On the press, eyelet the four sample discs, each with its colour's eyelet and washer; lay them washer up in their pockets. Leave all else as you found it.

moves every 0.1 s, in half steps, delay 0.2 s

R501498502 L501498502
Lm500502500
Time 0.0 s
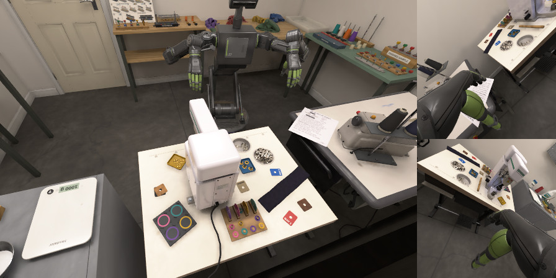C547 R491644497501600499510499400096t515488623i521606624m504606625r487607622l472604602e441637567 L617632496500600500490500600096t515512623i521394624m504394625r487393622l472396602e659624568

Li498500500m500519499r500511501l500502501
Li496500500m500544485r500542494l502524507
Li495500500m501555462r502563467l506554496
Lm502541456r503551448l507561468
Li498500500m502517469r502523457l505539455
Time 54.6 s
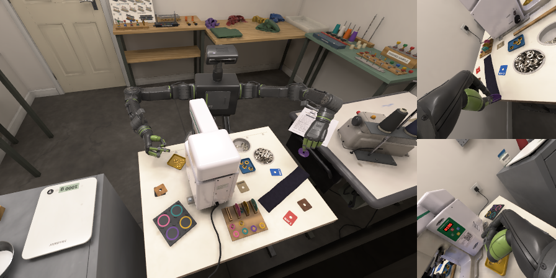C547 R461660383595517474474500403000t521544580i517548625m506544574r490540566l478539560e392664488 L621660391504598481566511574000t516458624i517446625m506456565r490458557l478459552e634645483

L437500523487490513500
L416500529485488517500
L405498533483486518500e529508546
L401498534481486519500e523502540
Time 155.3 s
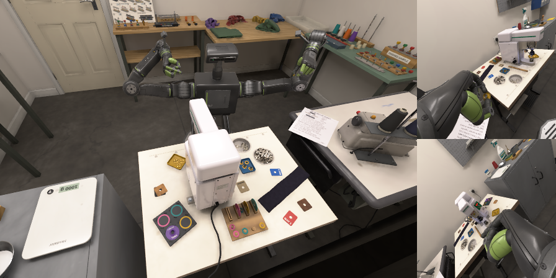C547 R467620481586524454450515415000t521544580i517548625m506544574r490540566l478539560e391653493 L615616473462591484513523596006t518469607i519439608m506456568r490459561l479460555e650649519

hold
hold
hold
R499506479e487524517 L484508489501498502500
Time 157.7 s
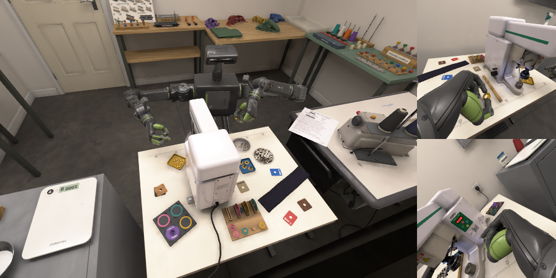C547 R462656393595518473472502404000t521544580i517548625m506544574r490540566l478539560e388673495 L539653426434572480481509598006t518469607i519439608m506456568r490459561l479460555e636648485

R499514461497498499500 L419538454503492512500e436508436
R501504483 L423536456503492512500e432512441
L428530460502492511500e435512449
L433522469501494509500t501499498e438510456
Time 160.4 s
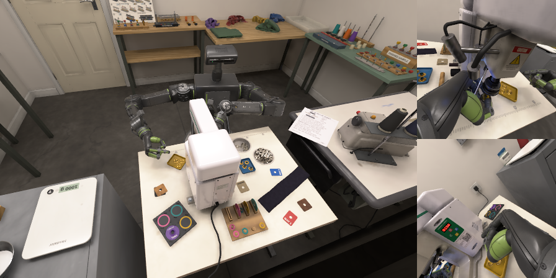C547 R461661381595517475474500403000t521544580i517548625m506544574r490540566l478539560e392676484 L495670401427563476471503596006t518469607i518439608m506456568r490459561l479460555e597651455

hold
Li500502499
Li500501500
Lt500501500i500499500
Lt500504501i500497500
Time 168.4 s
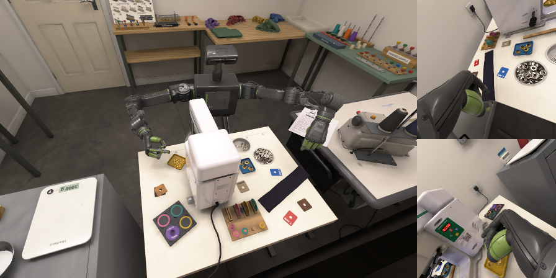C547 R461661381595517475474500403000t521544580i517548625m506544574r490540566l478539560e392676484 L616657391498600503549498587006t515469624i516439625m506457574r490459566l479461559e624646473

R501480502e498474501 L501480502e502476503
R499464503e500462500 L501464502e500464500
R499452503e500458500 L501452502e496456498
R501450502e501458497 L499450503e496454498
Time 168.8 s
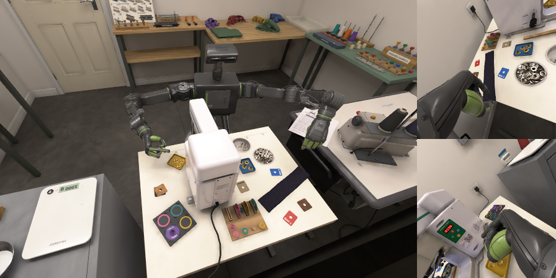C547 R461658381595517475474500403000t521544580i517548625m506544574r490540566l478539560e392673484 L617654391498600503549498587006t515469624i516439625m506457574r490459566l479461559e624643474

R501458502e502460499 L499458503e500460500
R501470502e498466501 L501470502e506470501
hold
hold
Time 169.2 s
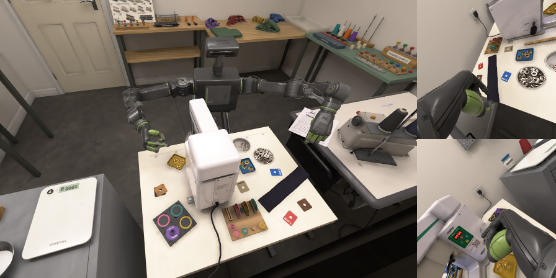C547 R461649381595517475474500403000t521544580i517548625m506544574r490540566l478539560e392664484 L616645391498600503549498587006t515469624i516439625m506457574r490459566l479461559e624634473

L501500502
hold
hold
B501501498
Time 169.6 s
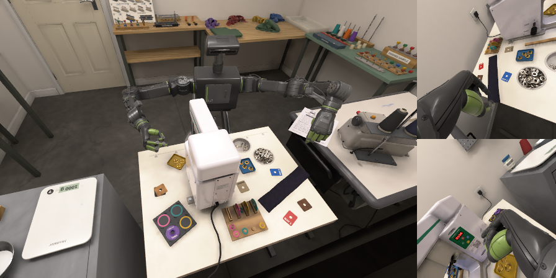C547 R461648381595517475474500403000t521544580i517548625m506544574r490540566l478539560e392662484 L617644391498600503549498587006t515469624i516439625m506457574r490459566l479461559e624632474

B503503491
B508507478
B513511464
B518515451
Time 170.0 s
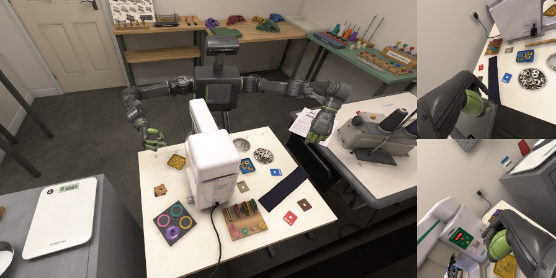C547 R459648382595517473473500404000t521544580i517548625m506544574r490540566l478539560e392662485 L615644389498600503550499587006t515469624i516439625m506457574r490459566l479461559e624632472

B521519441
B524521434
B526522428
B527522426
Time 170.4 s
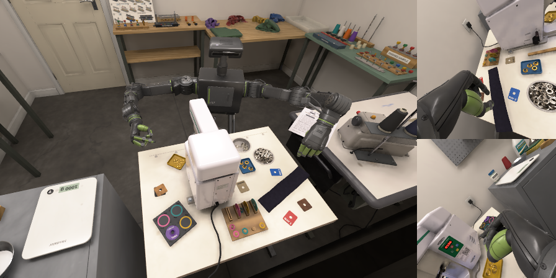C547 R444648385589517459458500409000t521544580i517548625m506544574r490540566l478539560e394662496 L599644368499600503563499578006t515469624i516439625m506457574r490459566l479461559e622632452

B527522426
B526521431
B523519437
B520517445
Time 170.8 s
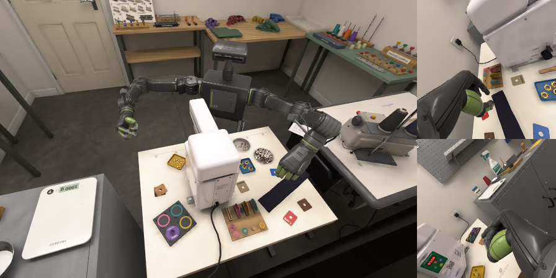C547 R424648394578517440439500421000t521544580i517548625m506544574r490540566l478539560e399662514 L571644343499600503579498562006t515469624i516439625m506457574r490459566l479461559e612632420

B516514455
B511510467
B506506481
hold
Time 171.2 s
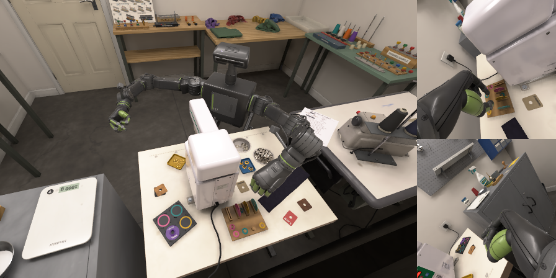C547 R411648403568517428427500431000t521544580i517548625m506544574r490540566l478539560e406662526 L548644329500600503587498549006t515469624i516439625m506457574r490459566l479461559e599632397

hold
R501498502
hold
hold
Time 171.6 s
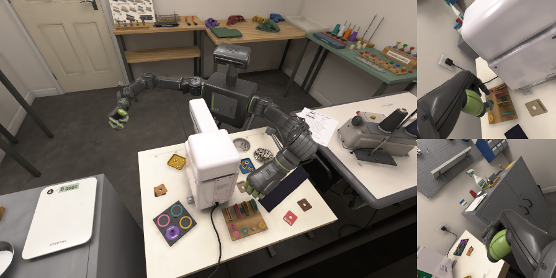C547 R410648405566517427426500433000t521544580i517548625m506544574r490540566l478539560e408662529 L545644328500600503588499547006t515469624i516439625m506457574r490459566l479461559e597632393

hold
hold
L503512501500504500500
L502530499498510501500
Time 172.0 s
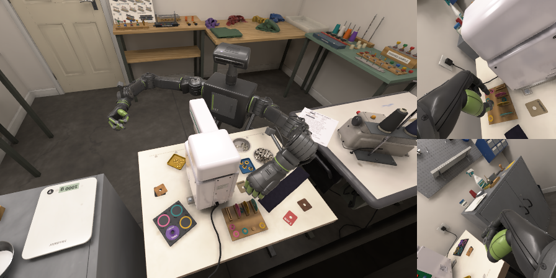C547 R410648404566517427426500433000t521544580i517548625m506544574r490540566l478539560e408662529 L545644328500600503588498547006t515469624i516439625m506457574r490459566l479461559e596632393

L502550496497518502500
L504562495496522500500
L504568495497520499500
L501562497498516501500
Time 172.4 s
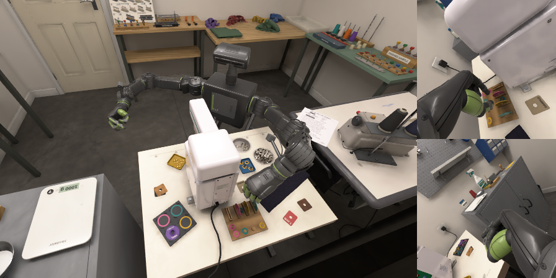C547 R410648404566517427426500433000t521544580i517548625m506544574r490540566l478539560e408662529 L545652327500600501592500538006t515469624i516439625m506457574r490459566l479461559e599636392

L503544501
L503528501498504501500
L501512502
L499502503500500500500
